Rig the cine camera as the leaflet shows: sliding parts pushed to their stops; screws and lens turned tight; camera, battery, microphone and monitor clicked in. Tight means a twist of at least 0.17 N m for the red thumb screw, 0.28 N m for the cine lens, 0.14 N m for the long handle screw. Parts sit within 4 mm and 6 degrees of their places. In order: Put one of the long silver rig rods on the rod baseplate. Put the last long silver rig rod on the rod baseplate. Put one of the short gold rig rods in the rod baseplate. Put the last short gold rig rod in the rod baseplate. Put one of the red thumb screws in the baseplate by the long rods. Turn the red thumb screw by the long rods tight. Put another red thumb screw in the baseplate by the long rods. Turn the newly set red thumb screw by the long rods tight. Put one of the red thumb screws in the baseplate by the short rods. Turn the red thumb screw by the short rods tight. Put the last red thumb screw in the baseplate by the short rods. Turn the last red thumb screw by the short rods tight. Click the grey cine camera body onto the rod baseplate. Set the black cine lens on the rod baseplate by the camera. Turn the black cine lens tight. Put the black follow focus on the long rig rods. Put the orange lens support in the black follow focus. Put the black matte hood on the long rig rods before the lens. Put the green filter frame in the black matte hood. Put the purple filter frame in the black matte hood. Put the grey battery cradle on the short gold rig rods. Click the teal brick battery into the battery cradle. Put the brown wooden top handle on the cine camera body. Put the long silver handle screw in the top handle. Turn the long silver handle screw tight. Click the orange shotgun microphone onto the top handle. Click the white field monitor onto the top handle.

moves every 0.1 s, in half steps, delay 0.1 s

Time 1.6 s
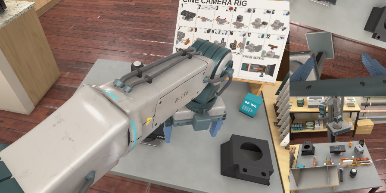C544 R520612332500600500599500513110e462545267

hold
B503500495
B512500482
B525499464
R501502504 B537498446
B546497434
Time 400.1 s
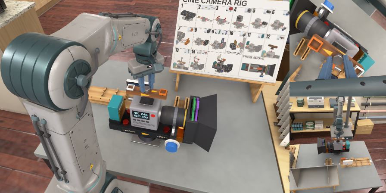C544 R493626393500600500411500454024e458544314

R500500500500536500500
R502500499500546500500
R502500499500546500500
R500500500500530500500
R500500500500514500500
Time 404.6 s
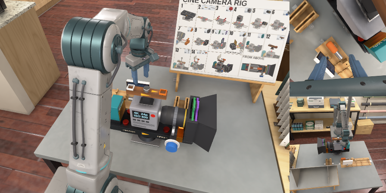C544 R486647427500600500436500423051e468553348

R494620542500440500500
R495610528501450502500
R497594518503460500500e528536545
R499568508503474500500
R498546504502482499500
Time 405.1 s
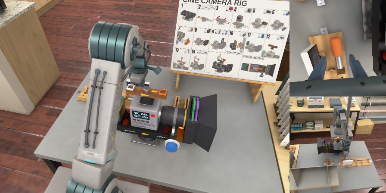C544 R485673434500600500472500404051e475563362

R498522501
R500510500
hold
hold
hold
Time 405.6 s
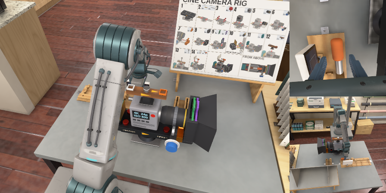C544 R485676434500600500476500403051e475564364

hold
R499498498
R499504498
R500516500
R500532500
R500544500
R500546500
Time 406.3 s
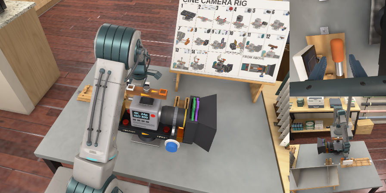C544 R485680434500600500476500403051e476566366

R500536500
R500522500
hold
R500502500
hold
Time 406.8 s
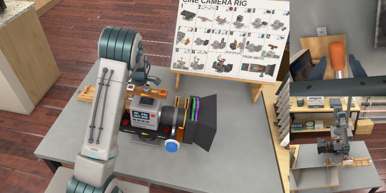C544 R485687434500600500476500403051e476569369

R502500499500500500460
R502500499500500500460
R500500500500500500460
R500500500500500500490
R500500500500500500490
R500500500500500500490
hold
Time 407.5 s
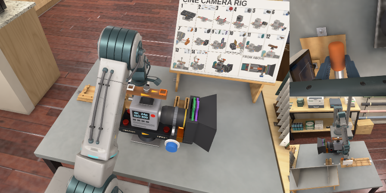C544 R485687434500600500476500403031e476569369

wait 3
R500486500
R500470500
R502448499
R502430496
R505410493
R507394486
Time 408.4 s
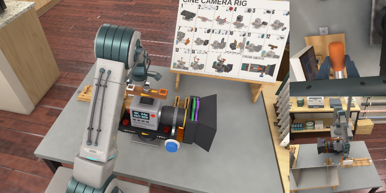C544 R485675434500600500476500403031e474563362

R510382478e493458437
R515378469
R523378459
R524382451
R527388440
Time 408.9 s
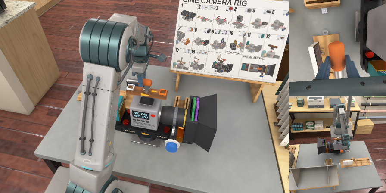C544 R489646426500600500476500403031e471552344

R534396432
R540404421
R543412415
R544426410
R545440408
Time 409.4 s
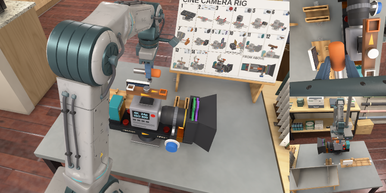C544 R498621408500600501476501403031e465546325

R541462415
R535480428
R525496449
R516502470
R507504486
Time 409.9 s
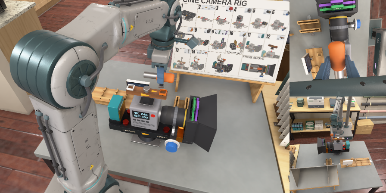C544 R506614390500600500476500403031e460544315

hold
hold
hold
R501506502
R501512502
R503516500
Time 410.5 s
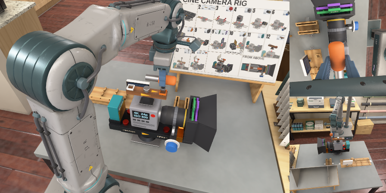C544 R507615389500600500476500403031e460544315

R502514499
R502510499
R500508500
hold
hold
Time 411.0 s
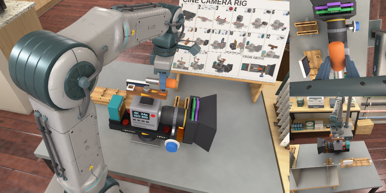C544 R507618389500600500476500403031e460544315

hold
R499504498
R497508500
R496510501
R494514502
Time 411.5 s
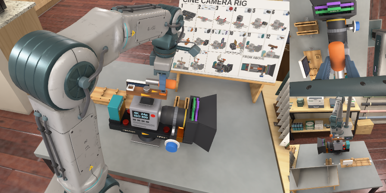C544 R507619389500600500476500403031e460544315

R494518502
R493522504
hold
hold
R494512502
R496506501
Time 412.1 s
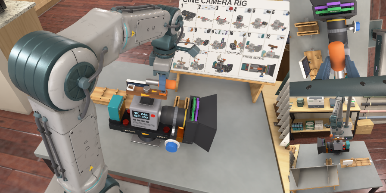C544 R507619389501600501475501403031e460544315

R498500501
R500494500
R500492500
hold
R502494499
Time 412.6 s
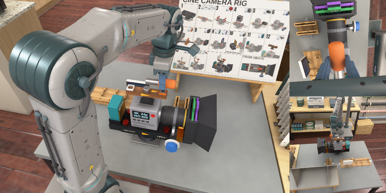C544 R507619389500600500476500403031e460544315

hold
hold
R502496499
R502500499
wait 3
R500500500500500500517
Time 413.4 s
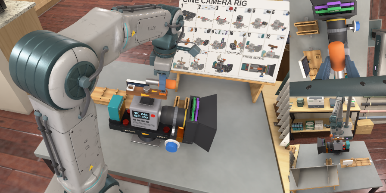C544 R507619389500600500476500403031e460544315

hold
hold
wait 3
R500486500
R498470501
R498454504500494500500
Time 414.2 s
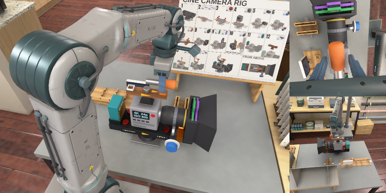C544 R507617389500600500476500403048e460544315

R496448511500488500500
R491454526500472500500
R484466540500458500500
R479482555500442500500
R475496563500432500497
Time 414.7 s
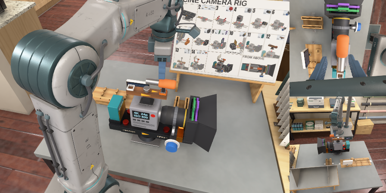C544 R505606395500600500498500400048e462545319

R474510567500426500500
R474520567500424500500
R474526565500422500500
R475530563500424500500
R477534562501424502500
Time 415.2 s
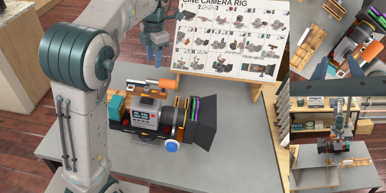C544 R498610412500600500560500420045e467547330

R476536561501424502491
R477538559500424500500
R477542559500424500500e529520546
R477546559500422500500
R480548557503422500500
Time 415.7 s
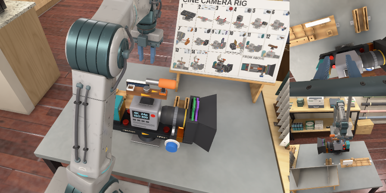C544 R492620427499600500596501474036e473552343

R479550555503424500500
R477554554500424500500
R479560552500424500500
R479564552500424500500
R481568548502424499500
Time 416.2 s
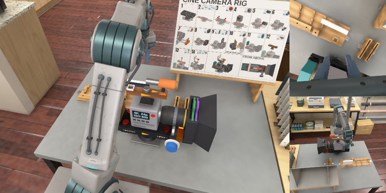C544 R487634440499600499592501540036e479560355

R481572545502424499500
R484580540501424502500
R487582535501428502500
R491582526500436500500
R493574519502446499500
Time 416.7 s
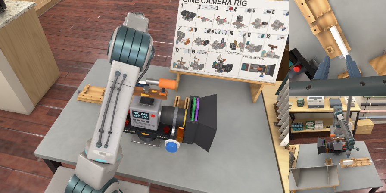C544 R483653451499600500549501587036e485570367

R495558512502460499500
R498540504501474502500
R498520501500486500500
R500508500
hold
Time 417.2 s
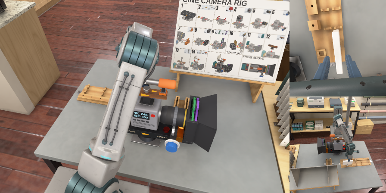C544 R482665453500600500524500597036e487574371

hold
hold
R500510500
R500524500501500502500
R499542498
R499550498
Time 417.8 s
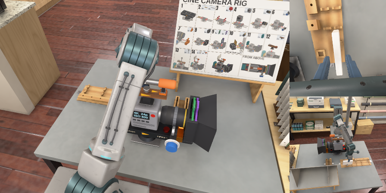C544 R482668453499600500524500597036e487576372

R500544500e510520512
R498532501e511516509
R500516500
hold
R502500499
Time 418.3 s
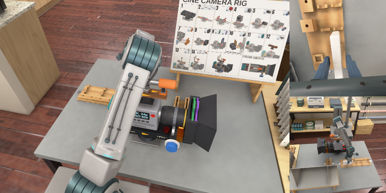C544 R481676453499600500524500597036e489579374

R503500500500500500464
hold
hold
hold
hold
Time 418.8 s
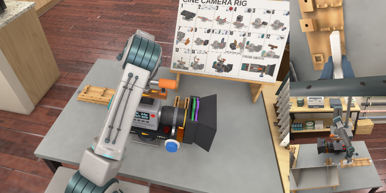C544 R482676453499600500524500597018e489579374

hold
R497500500
R497498500
R498486501
R500470500500502500500
R500446497500508500500
R501428492500516500500
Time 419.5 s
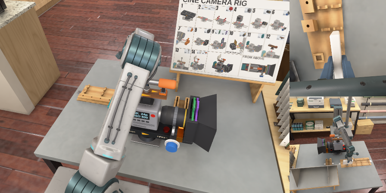C544 R481671453500600500526500597018e488576372

R500406484500528500500
R499390474500538500500
R500380460500546500500
R498378449498554501500
R496380437498558501500
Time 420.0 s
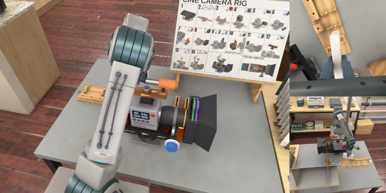C544 R481644445499600500557500582018e482563359

R494384429498562501500
R496390419500564500500
R497394413500566500500
R496402406500568500500
R492408402498570501500
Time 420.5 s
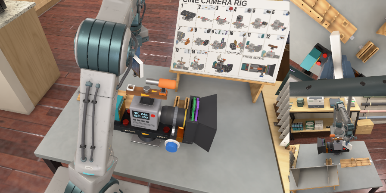C544 R480617425499600502592500539018e470549337

R494420395498572501500
R494432395498570501500
R495456402497560500500
R495480415497550500500
R496500440498534501500
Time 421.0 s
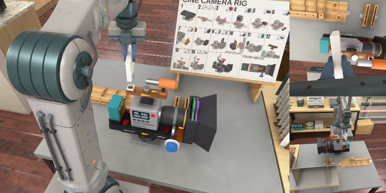C544 R478602401499600501599501486018e456544314

R498510464498520501500
R501508486500510500500
R502504496
hold
hold
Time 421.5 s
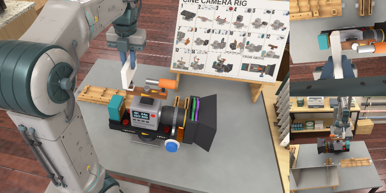C544 R478604396499600501597501476018e453544310

R500500500
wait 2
R500506500
R500512500497498500500
R500516500
R498514501
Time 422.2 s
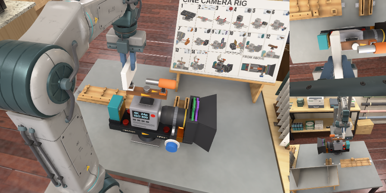C544 R478605396499600500597501477018e453544311

R499512498
R499508498
hold
hold
hold
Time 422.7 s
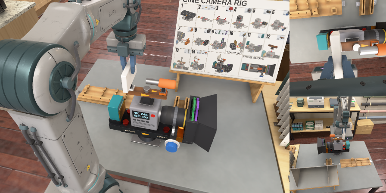C544 R478608396499600500597501477018e453544311

R500504500
R503508500
R504512499
R504516499
R504520499
R504522499
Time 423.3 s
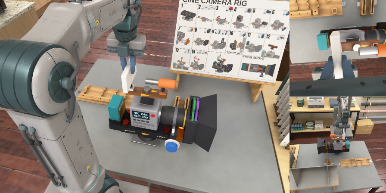C544 R478608396499600501597501477018e453544311

hold
hold
R506514500
R503508500
R501500502
R500494500
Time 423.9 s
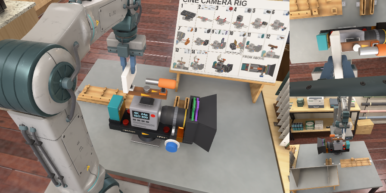C544 R478608396499600500597501477018e453544311

hold
hold
hold
R498498501
R497500500
hold
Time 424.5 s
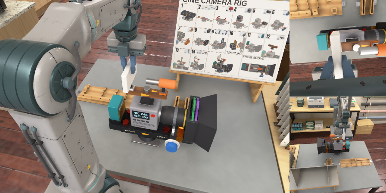C544 R478608396499600500597501476018e454544311

R500500500
hold
hold
R500500500500500500516
hold
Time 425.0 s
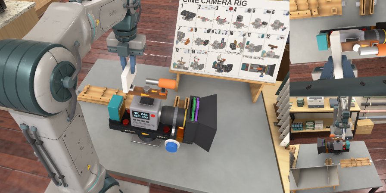C544 R478608396499600500597501477032e454544311

hold
hold
hold
R502500499
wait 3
R500486500
R500470500500502500500
